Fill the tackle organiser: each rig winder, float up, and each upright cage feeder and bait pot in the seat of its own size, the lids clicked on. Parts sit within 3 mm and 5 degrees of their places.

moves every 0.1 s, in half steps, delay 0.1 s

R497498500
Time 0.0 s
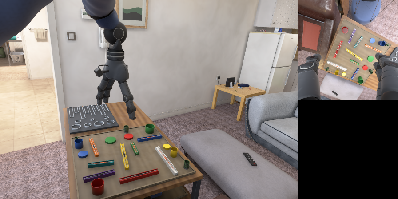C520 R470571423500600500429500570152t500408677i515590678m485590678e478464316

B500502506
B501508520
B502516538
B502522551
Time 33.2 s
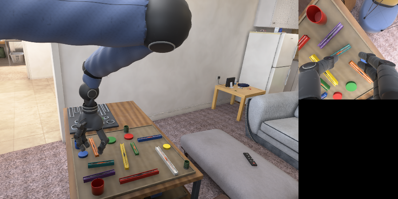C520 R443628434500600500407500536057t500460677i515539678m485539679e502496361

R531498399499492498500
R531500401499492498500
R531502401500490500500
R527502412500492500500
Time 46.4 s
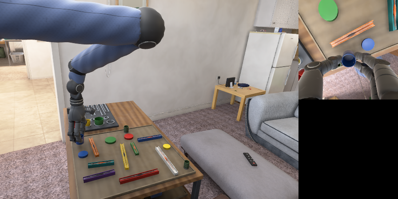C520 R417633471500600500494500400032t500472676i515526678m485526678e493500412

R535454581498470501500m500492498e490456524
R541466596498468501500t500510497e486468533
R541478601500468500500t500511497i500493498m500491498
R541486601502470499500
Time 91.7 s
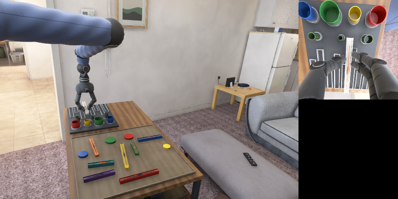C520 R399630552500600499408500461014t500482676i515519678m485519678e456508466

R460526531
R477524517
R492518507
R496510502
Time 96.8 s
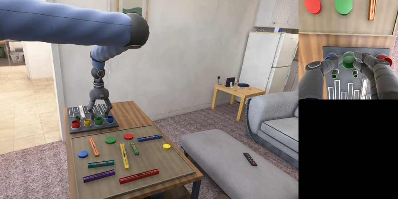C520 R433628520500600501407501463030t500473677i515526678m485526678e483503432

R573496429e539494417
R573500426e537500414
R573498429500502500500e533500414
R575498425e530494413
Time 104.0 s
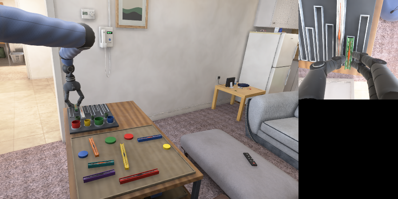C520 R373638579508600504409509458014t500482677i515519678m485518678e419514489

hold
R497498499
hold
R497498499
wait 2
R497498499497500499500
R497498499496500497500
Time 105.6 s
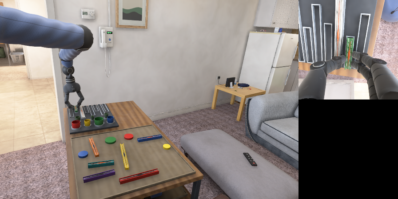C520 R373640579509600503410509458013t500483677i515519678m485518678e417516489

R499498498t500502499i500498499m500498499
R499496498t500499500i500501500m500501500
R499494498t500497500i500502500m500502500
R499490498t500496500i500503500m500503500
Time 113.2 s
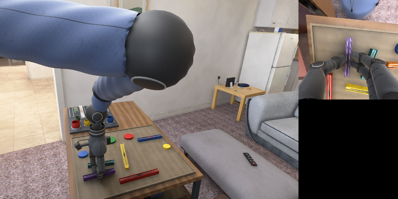C520 R453641416500600500457500590013t500481677i515517678m485517679e498507331

R475452564498480501500
R469460585498476501500e518488595
R461470596498474501500e516490614
R460478599500472500500e510494615
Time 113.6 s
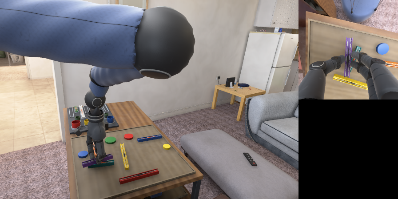C520 R448631429499600500445500584013t500481677i515517678m485517679e500504345

R459484600501472502500e503498614
R463488600501474502500e498496613
R462490598501474502500e491502612
R462494601501474502500e487506610
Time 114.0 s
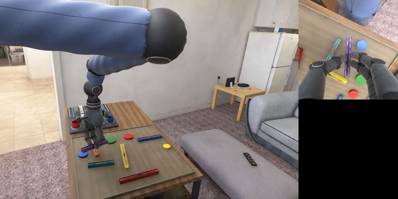C520 R440628450498600499430499571013t500481677i515517678m485517679e501503371

R461496599501474502500e484502604
R460496602501474502500
R460496602501474502500
R461498599501474502500
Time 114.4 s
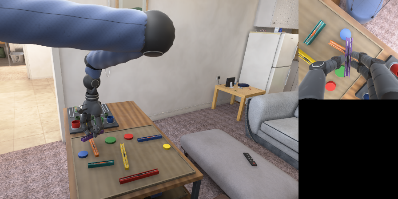C520 R432627472497600498417498556013t500481677i515517678m485517679e497503396

R461496599503472501500
R461496601503472501500e466500592
R461496599503474501500e461498592
R461496601503474501500e457500592
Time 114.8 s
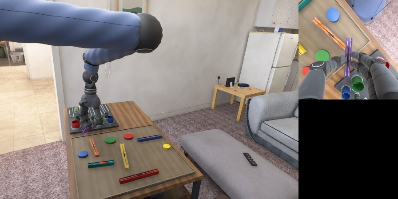C520 R424628493496600498408497538013t500481677i515517678m485517679e490504417

R461498601501474502500e456500586
R461498601504474503500e454500582
R460498599504474503500
R461496601503474501500
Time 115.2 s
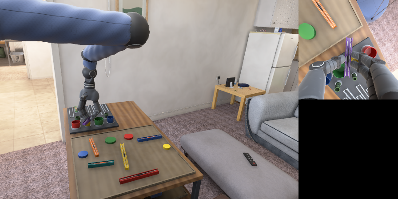C520 R416628515495600497402495519013t500481677i515517678m485517679e480503436

R461498601503474501500
R460498602503474501500
R461500599503474501500e431496578
R461500599503474501500
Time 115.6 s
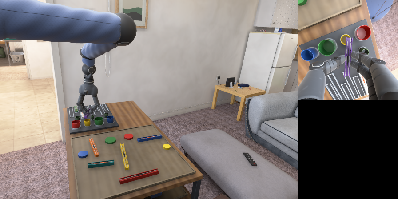C520 R408628537494600497400494500013t500481677i515517678m485517679e467503454

R461502599504474503500
R461506599504474503500
R464508597504474500500
R465512594504474500500
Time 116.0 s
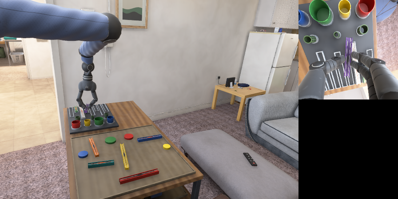C520 R400629558492600496402491480013t500481677i515517678m485517679e450503470

R469518581504478500500
R474522564504482500500
R482524542503488501500
R490524524502494499500
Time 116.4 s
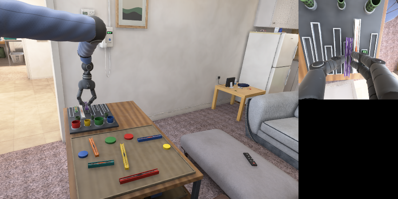C520 R393633576492600496407491464013t500481677i515517678m485517679e432506483

R498518508
R497510499502498499500
R498504496
R496502497502500499500
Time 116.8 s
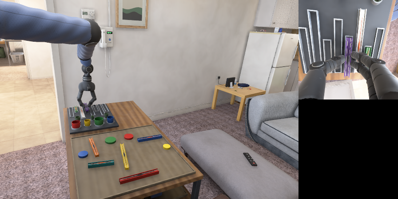C520 R392637579492600496408491461013t500481677i515517678m485517679e428509485

R497502499
hold
hold
hold
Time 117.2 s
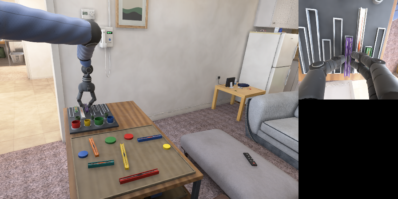C520 R392638579492600497408491461013t500481677i515517678m485517679e428510485

hold
hold
R498496496
hold
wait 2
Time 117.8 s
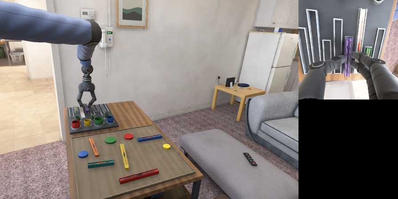C520 R392638579492600497408491461013t500481677i515517678m485517679e428510485

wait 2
R498502496
R498506496
R497508499
R497506499
R497502499
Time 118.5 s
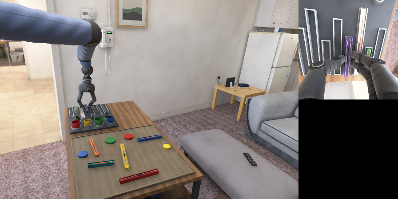C520 R392639579492600497408491461013t500481677i515517678m485517679e428511485

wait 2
R497498499
Rt500506498i500496499m500495498
R496496500t500502499i500499499m500498499
Rt500499500i500501500m500501500
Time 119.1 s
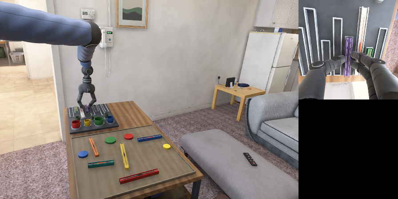C520 R392640579492600497408491461014t500481677i515517678m485517679e428511485

R497492499t500498500i500502500m500502500
R497490499t500497500i500504500m500504500
R497486499t500497500i500504500m500504500
R497484499m500505500
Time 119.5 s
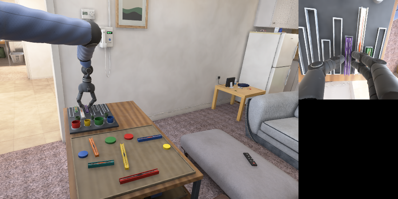C520 R392639579492600497408491461020t500477677i515520678m485519679e428510485

Ri500502500m500503500
Rm500501500
Rt500501500
hold
R499494498t500497500i500503500m500503500
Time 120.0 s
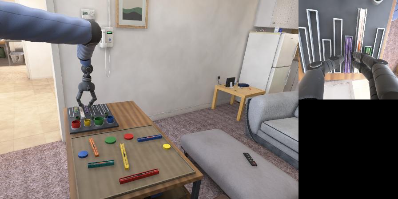C520 R392637579492600497408491461024t500476677i515522678m485523679e428509485

R501484493500502500500e500490504
R504474486500506500500i500503500
R517468468499510498500
R529466448499516498500
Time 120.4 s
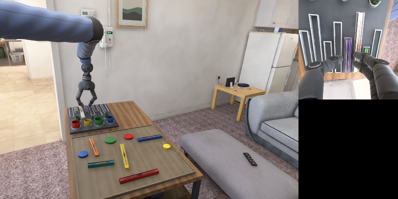C520 R393635578492600497408491463029t500473677i515525678m485525679e431507484

R539474426497520499500
R548480412497522499500
R553486405497524499500
R550488409497526499500e579498432
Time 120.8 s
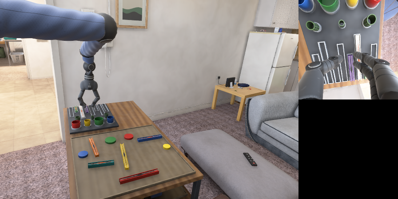C520 R403629561493600498403493478030t500473677i515526678m485526679e447503473

R551492406497526499500e575496429
R551492406497524499500
R553494405497526499500
R553498405496526497500
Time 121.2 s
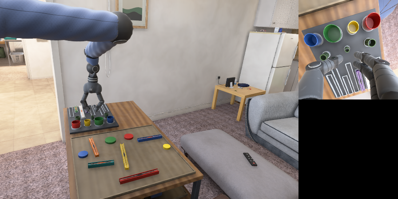C520 R415628541494600498400494496030t500473677i515526678m485526679e465502456

R551496406496524497500
R553498405497524499500e556500419
R551498406497524499500
R551496406497526499500
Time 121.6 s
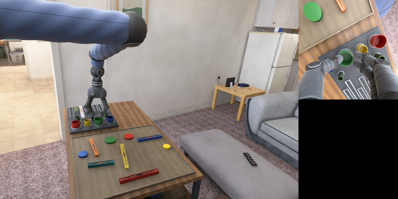C520 R427628521495600499401495515030t500473677i515526678m485526679e479502438

R551498406497526499500
R553498405497526499500
R551498406499524498500e539498408
R552498408498524496500e535496406
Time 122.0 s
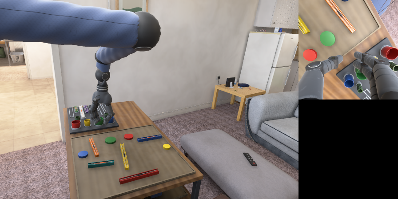C520 R439628501495600499406496534030t500473677i515526678m485526679e490503418

R551496409497524499500e532498403
R553496405497526499500e529502398
R553498405499526498500e525498395
R553498405499524498500
